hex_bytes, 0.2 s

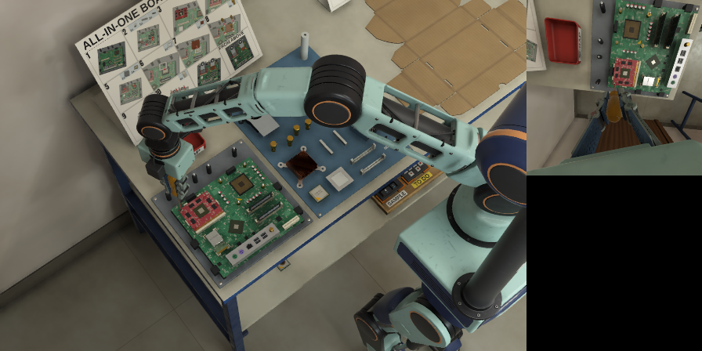R -215 1382 700, -1 100 -1, 86 0 -51, 18. Base. Camera 1521, -2 88 47, 100 2 0

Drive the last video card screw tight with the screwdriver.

7FE8038007FA802D42FFF800800800
